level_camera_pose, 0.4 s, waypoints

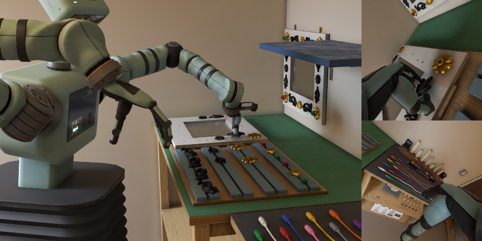R -80 232 787, 0 100 0, 98 0 -21, 81, tips 13 -10 103, 18 89 104, 3 90 105. L 184 459 1576, 0 100 0, -16 0 -99, 18, tips 14 -18 91, 14 -60 92, 5 -37 54. Base. Camera 495, -1 24 97, 100 3 0
R480558447500600500598500479081t500500500i500500500m500500500 L546615644500600500484500401018t500500500i500500500m500500500 B500500500

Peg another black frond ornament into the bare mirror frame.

L546616644500600500484500401003t501493498i501506498
